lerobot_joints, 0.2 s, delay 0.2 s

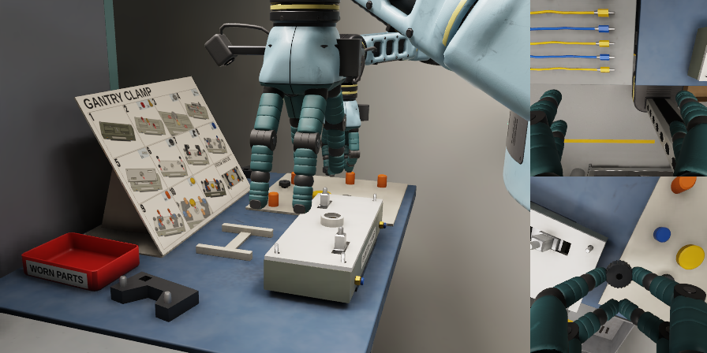R joints 103 56 -100 120 -83 87 -52, 408 -192 106, 0 0 -100, 43 -90 0, 21, tips 18 -18 130, 19 19 130, -19 6 126, -19 -6 126. L joints 125 89 -93 123 -71 115 -52, 329 365 238, 0 0 -100, 0 -100 0, 112, tips 19 66 131, 19 -66 131, -19 -66 131, -19 66 131. Torso joints 681. Base. Camera 200 834 370, 32 -91 -26, -94 -33 0
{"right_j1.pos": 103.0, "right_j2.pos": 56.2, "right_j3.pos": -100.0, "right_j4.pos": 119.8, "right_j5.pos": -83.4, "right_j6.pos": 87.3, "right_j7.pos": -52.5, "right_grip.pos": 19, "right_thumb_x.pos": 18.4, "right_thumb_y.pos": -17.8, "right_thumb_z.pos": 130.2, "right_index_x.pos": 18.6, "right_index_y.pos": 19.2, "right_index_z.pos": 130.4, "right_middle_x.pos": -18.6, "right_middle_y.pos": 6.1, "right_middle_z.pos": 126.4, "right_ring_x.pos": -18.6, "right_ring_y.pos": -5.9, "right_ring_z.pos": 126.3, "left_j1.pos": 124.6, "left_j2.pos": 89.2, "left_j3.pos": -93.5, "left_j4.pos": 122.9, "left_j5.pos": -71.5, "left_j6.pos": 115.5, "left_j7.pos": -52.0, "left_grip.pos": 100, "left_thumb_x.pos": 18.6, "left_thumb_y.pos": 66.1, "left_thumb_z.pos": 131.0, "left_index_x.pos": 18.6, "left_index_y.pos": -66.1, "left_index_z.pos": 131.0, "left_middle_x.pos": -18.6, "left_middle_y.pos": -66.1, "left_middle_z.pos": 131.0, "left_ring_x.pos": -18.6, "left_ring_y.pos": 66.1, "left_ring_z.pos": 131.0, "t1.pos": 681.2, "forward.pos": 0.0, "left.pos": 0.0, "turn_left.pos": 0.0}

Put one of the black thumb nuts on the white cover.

{"right_j1.pos": 102.0, "right_j2.pos": 31.3, "right_j3.pos": -95.9, "right_j4.pos": 107.5, "right_j5.pos": -80.0, "right_j6.pos": 87.5, "right_j7.pos": -79.8, "right_grip.pos": 5, "right_thumb_x.pos": 18.4, "right_thumb_y.pos": -5.5, "right_thumb_z.pos": 125.7, "right_index_x.pos": 18.6, "right_index_y.pos": -1.8, "right_index_z.pos": 122.2, "right_middle_x.pos": -18.6, "right_middle_y.pos": -0.3, "right_middle_z.pos": 122.5, "right_ring_x.pos": -18.6, "right_ring_y.pos": 0.4, "right_ring_z.pos": 122.5, "left_j1.pos": 124.7, "left_j2.pos": 89.3, "left_j3.pos": -93.4, "left_j4.pos": 122.9, "left_j5.pos": -71.4, "left_j6.pos": 115.5, "left_j7.pos": -52.0, "left_grip.pos": 100, "left_thumb_x.pos": 18.6, "left_thumb_y.pos": 66.1, "left_thumb_z.pos": 131.0, "left_index_x.pos": 18.6, "left_index_y.pos": -66.1, "left_index_z.pos": 131.0, "left_middle_x.pos": -18.6, "left_middle_y.pos": -66.1, "left_middle_z.pos": 131.0, "left_ring_x.pos": -18.6, "left_ring_y.pos": 66.1, "left_ring_z.pos": 131.0, "t1.pos": 680.9, "forward.pos": 0.0, "left.pos": 0.0, "turn_left.pos": 0.0}
